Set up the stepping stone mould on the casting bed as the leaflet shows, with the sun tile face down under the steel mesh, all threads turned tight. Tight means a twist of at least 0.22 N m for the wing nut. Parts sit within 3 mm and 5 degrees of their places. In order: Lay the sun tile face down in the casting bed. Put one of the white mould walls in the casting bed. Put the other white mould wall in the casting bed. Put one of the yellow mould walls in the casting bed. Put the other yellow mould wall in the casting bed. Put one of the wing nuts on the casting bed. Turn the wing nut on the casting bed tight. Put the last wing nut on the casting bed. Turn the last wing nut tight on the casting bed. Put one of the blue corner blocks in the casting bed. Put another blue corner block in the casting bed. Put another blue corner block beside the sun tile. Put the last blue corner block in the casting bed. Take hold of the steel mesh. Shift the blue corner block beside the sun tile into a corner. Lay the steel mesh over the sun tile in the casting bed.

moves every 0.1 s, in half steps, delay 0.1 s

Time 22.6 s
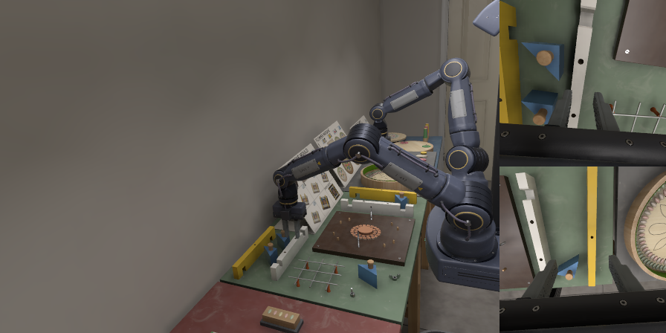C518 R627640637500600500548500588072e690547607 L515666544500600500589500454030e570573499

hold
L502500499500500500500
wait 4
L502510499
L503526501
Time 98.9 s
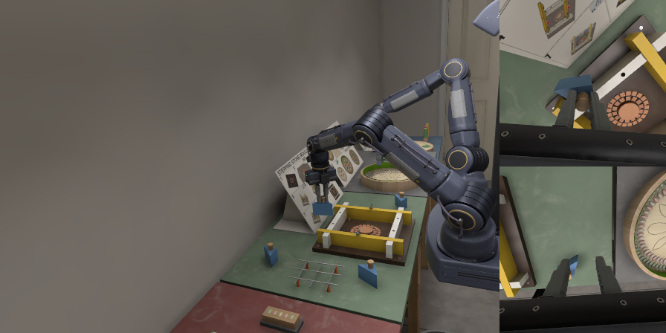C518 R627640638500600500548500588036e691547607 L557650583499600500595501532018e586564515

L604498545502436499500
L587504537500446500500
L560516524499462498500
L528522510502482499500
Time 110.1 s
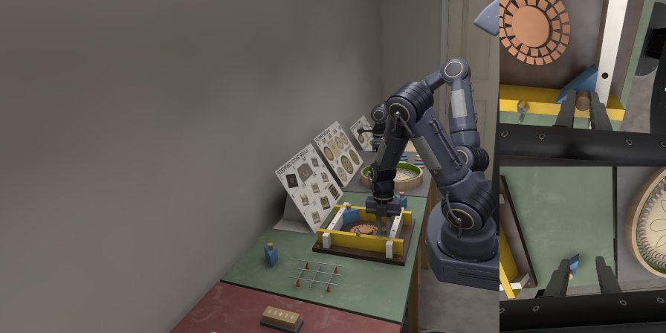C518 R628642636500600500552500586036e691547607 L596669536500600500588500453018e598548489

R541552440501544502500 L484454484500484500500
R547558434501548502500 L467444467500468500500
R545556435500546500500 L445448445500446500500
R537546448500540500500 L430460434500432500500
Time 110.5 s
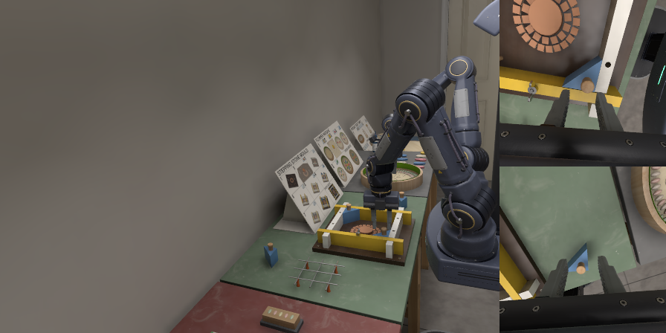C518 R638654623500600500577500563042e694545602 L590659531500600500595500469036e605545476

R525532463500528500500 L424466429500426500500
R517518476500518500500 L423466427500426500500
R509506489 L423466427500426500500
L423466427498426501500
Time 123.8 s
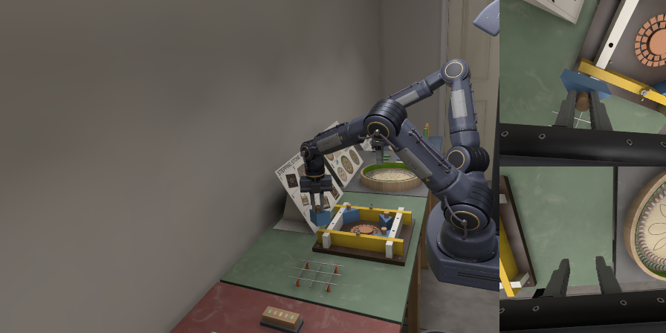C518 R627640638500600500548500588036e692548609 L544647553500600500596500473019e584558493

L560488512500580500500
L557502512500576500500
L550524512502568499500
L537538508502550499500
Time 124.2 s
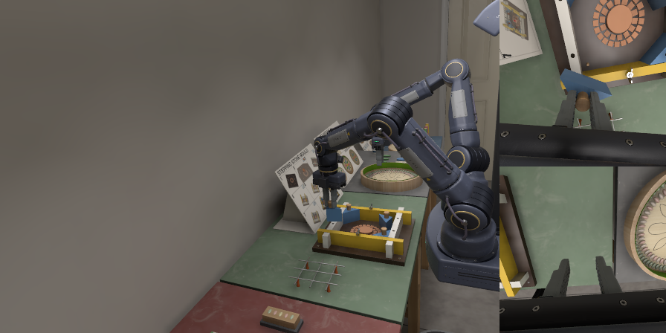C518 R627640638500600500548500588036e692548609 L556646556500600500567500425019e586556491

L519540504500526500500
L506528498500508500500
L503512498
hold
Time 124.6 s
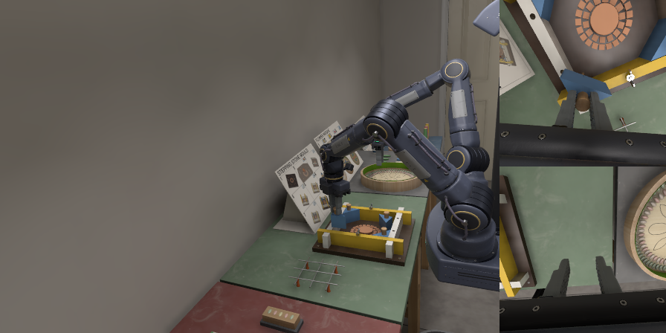C518 R627640638500600500548500588036e692548609 L559654556500600500552500415018e584558492

hold
L503508498
L506520498
L506532498
L502540499
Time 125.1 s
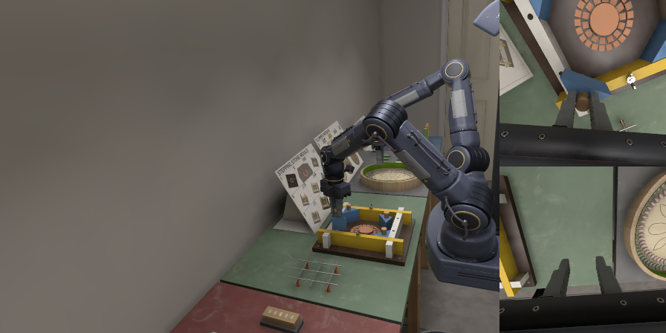C518 R627640638500600500548500588036e692548609 L560657556500600500552500415018e583559493

L498540497
L496532498
L498526497
L501520497
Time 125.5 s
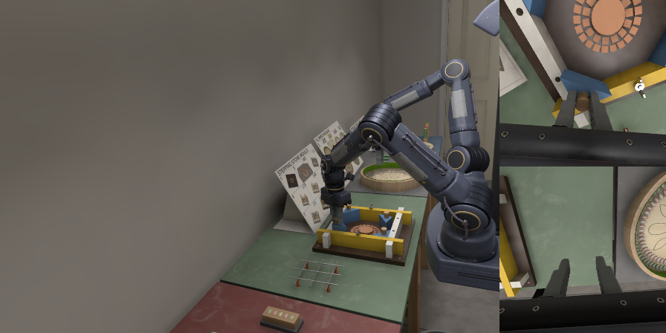C518 R627640638500600500548500588036e692548609 L559665557500600500552500415018e580562496

L501518497
L502516499
L502508499
hold
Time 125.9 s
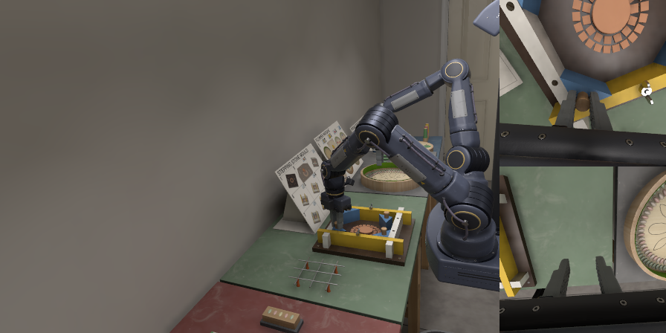C518 R627640638500600500548500588036e692548609 L559669556500600500552500415018e579563497

hold
L501500497500500500518
hold
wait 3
L502498499
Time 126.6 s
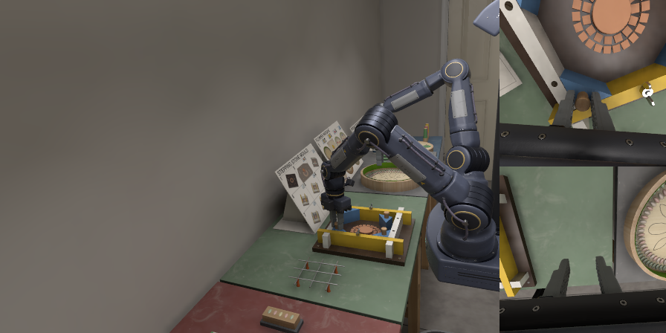C518 R627640638500600500548500588036e692548609 L559669556500600500552500415036e579563497

hold
hold
L500492500
L500480500
L498460494500498500500
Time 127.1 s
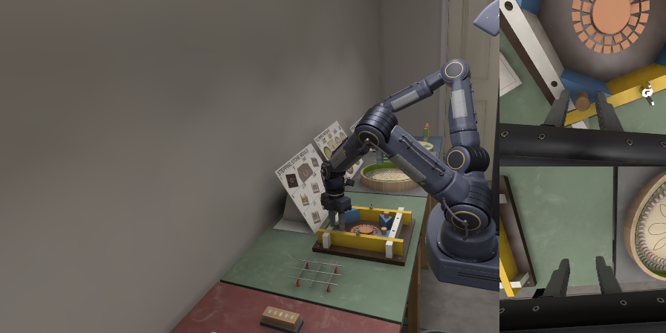C518 R627640638500600500548500588036e692548609 L559668556500600500552500415037e580562496

L494436485500496500500
L480440460500488500490
L463468428500478500500
L450500406500472500500
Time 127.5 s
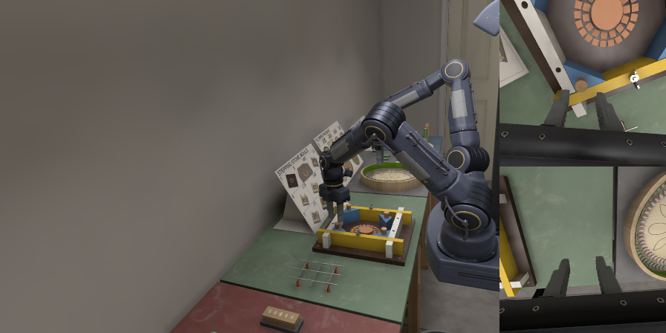C518 R627640638500600500548500588036e692548609 L557658553500600500556500417037e583558491

L445516399500472500500
L447522398500472500500
L446524397500470500500
L446522401500470500500
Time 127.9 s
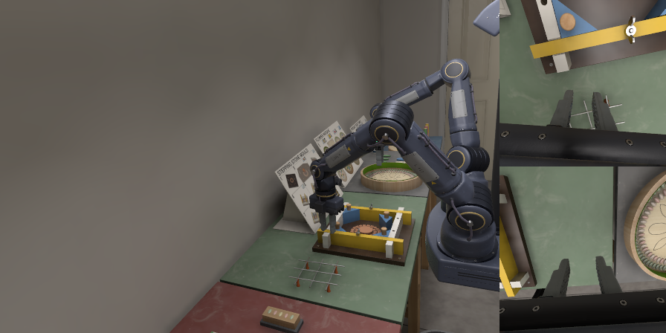C518 R627640638500600500548500588036e692548609 L544661529500600500574500432027e584557477

L445522402500472500500
L447522403498472501500
L455520414498476501500
L463514433500480500500
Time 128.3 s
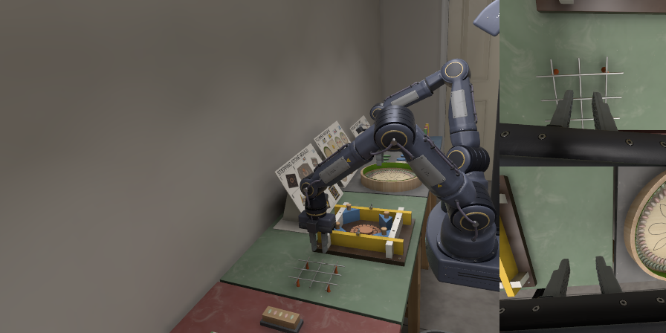C518 R627640638500600500548500588036e692548609 L533666509500600500586500449027e582559471

L478508457500486500500
L487504475
hold
hold
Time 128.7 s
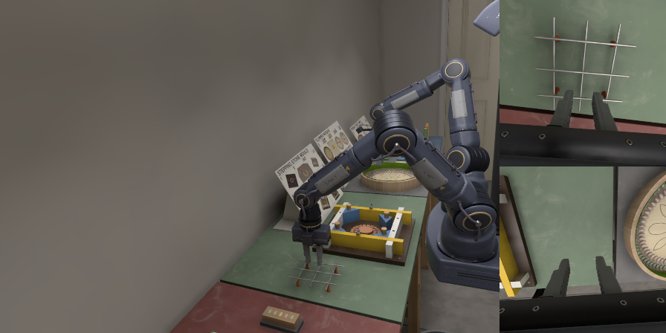C518 R627640638500600500548500588036e692548609 L528668501500600500590500457027e581561469

hold
hold
hold
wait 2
L501512502
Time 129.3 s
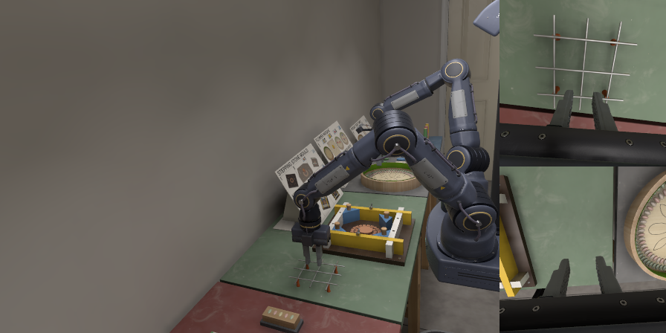C518 R627640638500600500548500588036e692548609 L528668501500600500590500457027e581561469

L501528502
L501546502
L503556501
L502550499
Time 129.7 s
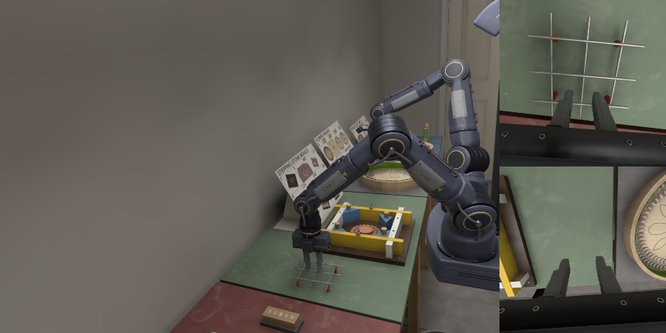C518 R627640638500600500548500588036e692548609 L528677501501600500590499457027e576565470

L501534497501498502474
L502516499
hold
hold
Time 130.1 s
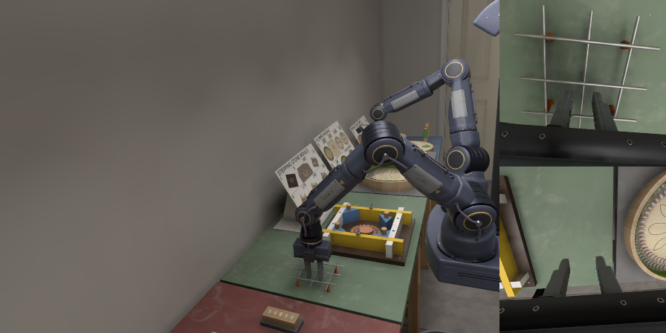C518 R627640638500600500548500588036e692548609 L528681501500600500590500457027e574567471

hold
hold
L502496499
L502482499
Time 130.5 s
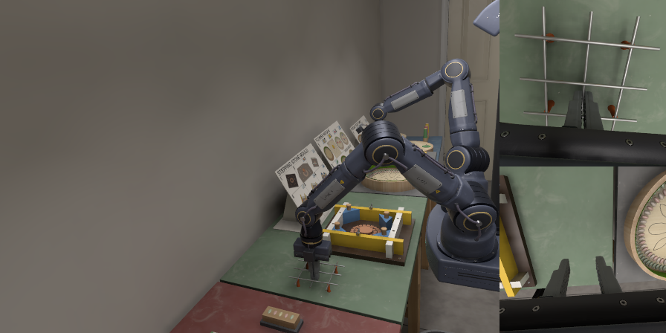C518 R627640638500600500548500588036e692548609 L528681501500600500590500457003e575567471

L500464500
L500430500
L505404504
L526396523
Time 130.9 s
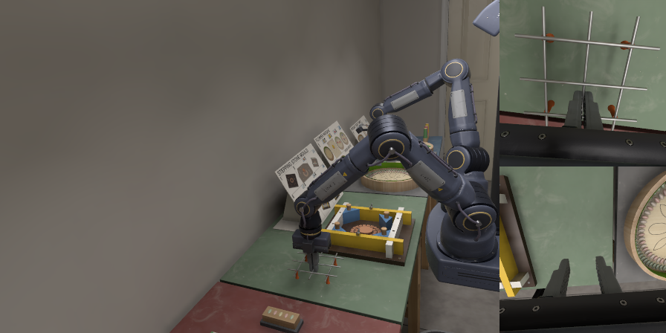C518 R627640638500600500548500588036e692548609 L528671501500600500590500457003e578563470

L550410548499502498500
L570440570
L585474585500502500500
L591490593500504500500
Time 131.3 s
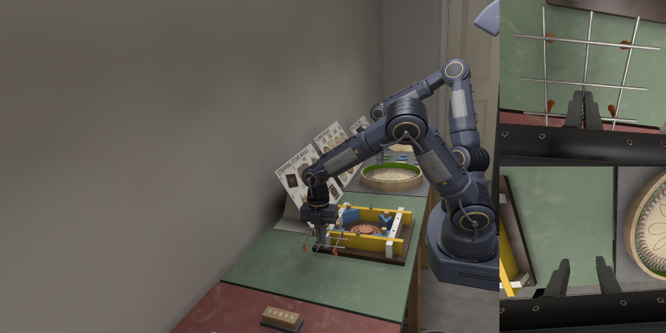C518 R627640638500600500548500588036e692548609 L542655515500600500590500456003e590553471

L592490592
L594490593502502499500
L594490593502502499500
L594490593502504499500
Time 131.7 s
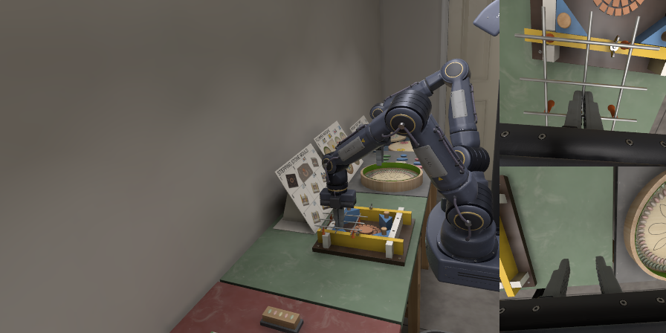C518 R627640638500600500548500588036e692548609 L561653535500600500589500455003e593551479

L594492593
L591500590500502500500
L585514585500502500500
L561548560502502499500
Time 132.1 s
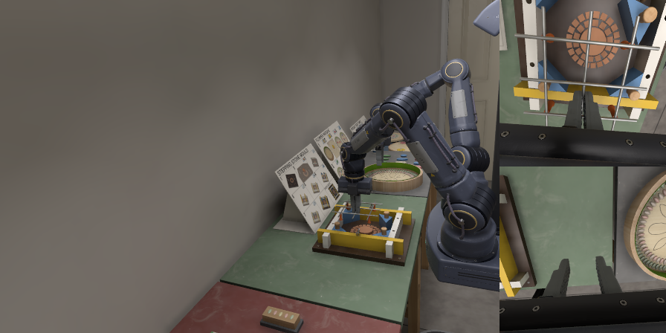C518 R627640638500600500548500588036e692548609 L578653553499600499588500453003e594550488

L535578534
L512574511
L503546501
L501522497
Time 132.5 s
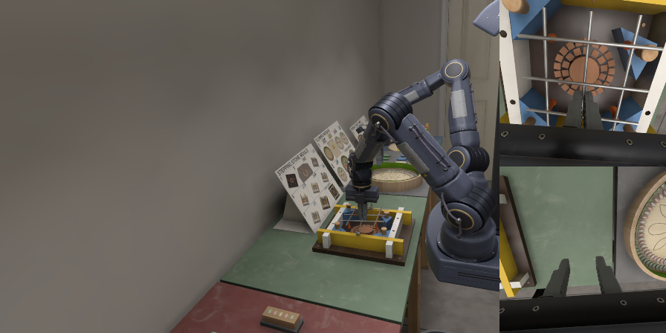C518 R627640638500600500548500588036e692548609 L584668560500600500588500453003e590556502

hold
L501500497
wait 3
L499498496
hold
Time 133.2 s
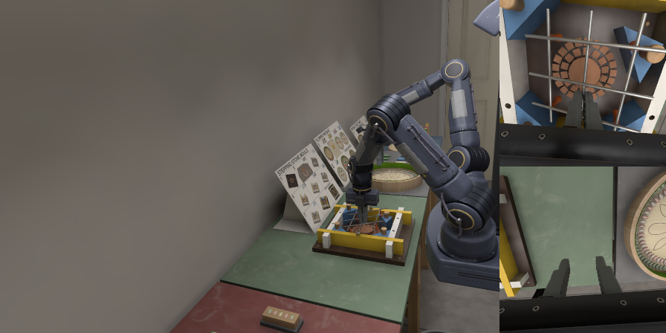C518 R627640638500600500548500588036e692548609 L584669560500600500588500453003e590556503

hold
hold
L499486498
R502498496500500500506 L497472499
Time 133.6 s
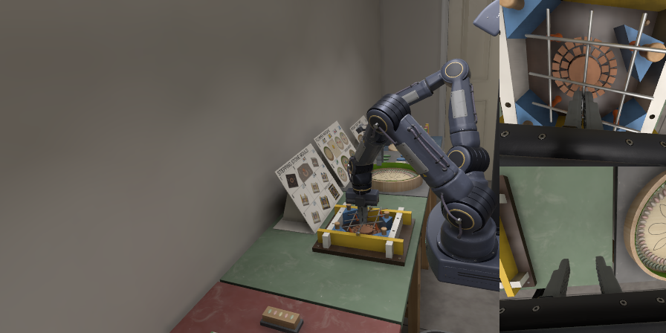C518 R627640638500600500548500588036e692548609 L584669559500600500588500452003e590556503

R500500486 L497458499
R494504470 L496450498
R487510446 L491432487501500502500
R481514423 L484426470502500506500
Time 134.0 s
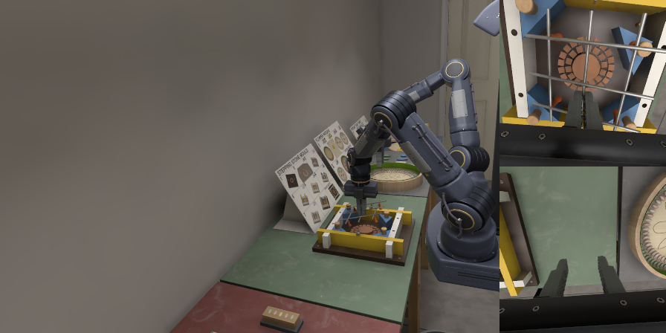C518 R626641634500600500548500588042e692548608 L583659559500600500588500452003e592553498

R475520401 L467448435505500514500
R472522393500502500500 L454486405508500519500
R472522388 L445506392509500520500
R472524386 L444512391508500522500
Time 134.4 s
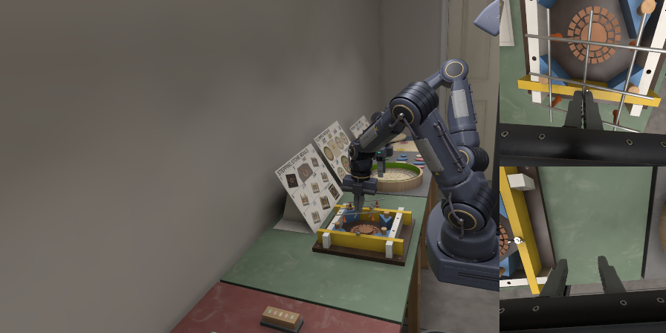C518 R620646610500600500548500588042e687548609 L573652541487599506587514453003e601546478

R473524390 L452510402506500520500
R472524388500502500500e435516523 L457508413505500518500
R472522388e425518518 L468506437505500514500
R472522393e417516506 L481504462503498508500
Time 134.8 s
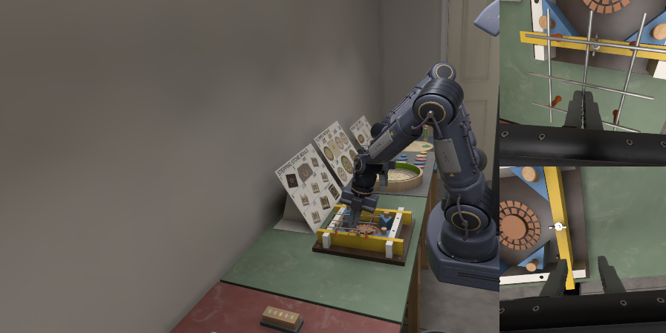C518 R614651589501600501549499587042e678550612 L565654525476597510585526454003e607545469

R476522398e416514495 L492500481501500504500
R479518413498502501500e423514487
R486512437
R492508460
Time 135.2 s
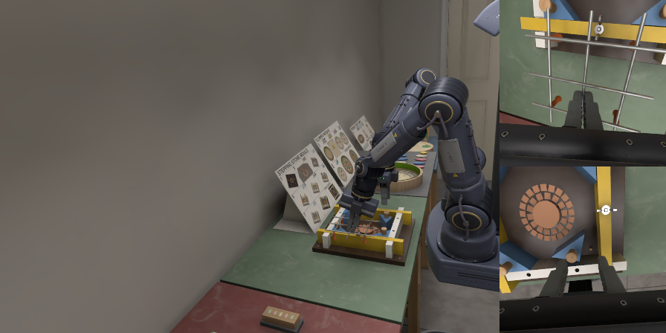C518 R609656568500600500550499587042e658553610 L563654521473596510584529454003e609544466

R497504482
hold
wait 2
R503498501
hold
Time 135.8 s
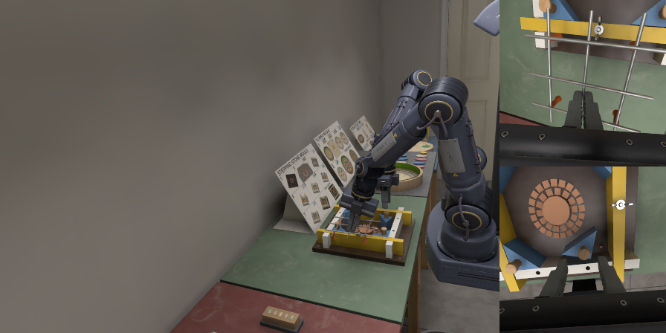C518 R608656566500600500550500587042e656554610 L563654521473596510584528454003e609544466

R504498502 L503498501
hold
hold
hold
R501512502
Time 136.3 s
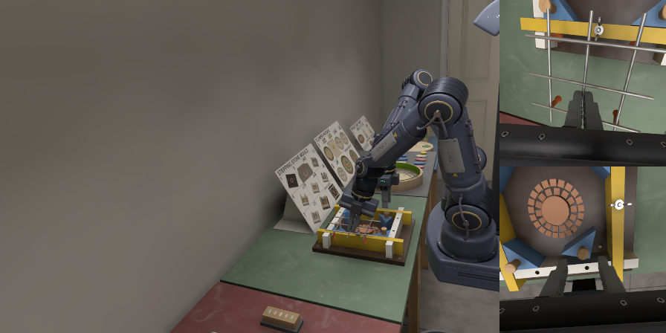C518 R609656566500600500550500587042e656554610 L563654521473596510584528454003e609544466

R501526502
R503542501
R502550499
R502544499
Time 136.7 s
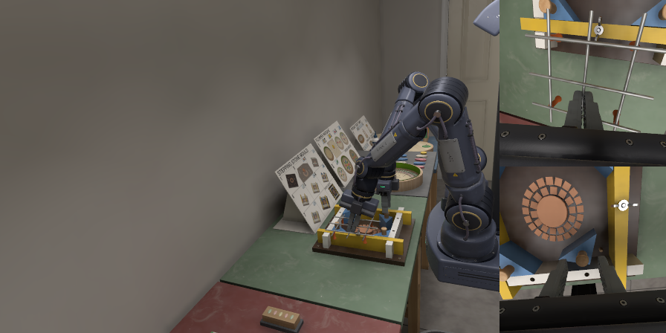C518 R608665566500600500550500587042e650556610 L563654521473596510584528454003e609544466

R502530499500500500460
R503514501500500500460
R503504501501500502460
R502500499501500502461
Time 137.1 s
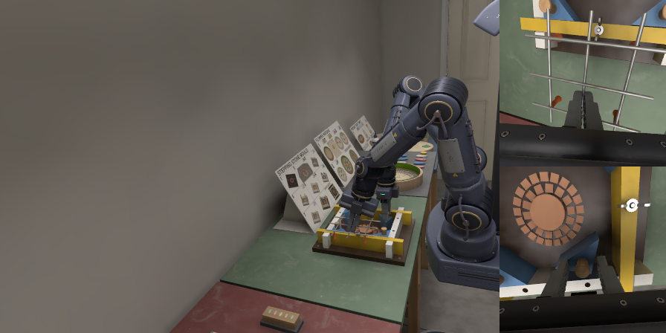C518 R609669566500600500550500587025e647558610 L563654521473596510584528454003e609544466

hold
hold
R502496499
R502486499
R503472501
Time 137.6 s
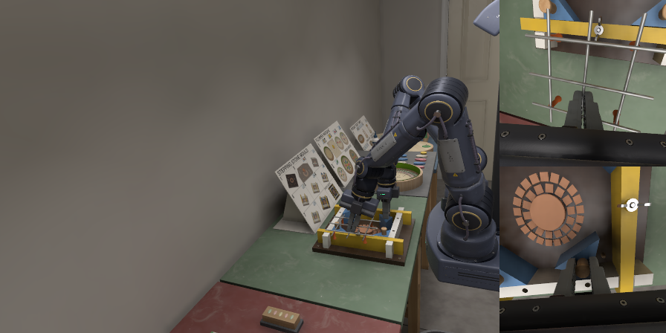C518 R609668566500600500550500587018e648557609 L563654521473596510584528454003e609544466

R501448502e536486507
R501426502500498500500
R502406506500494500500
R505400514500486500500
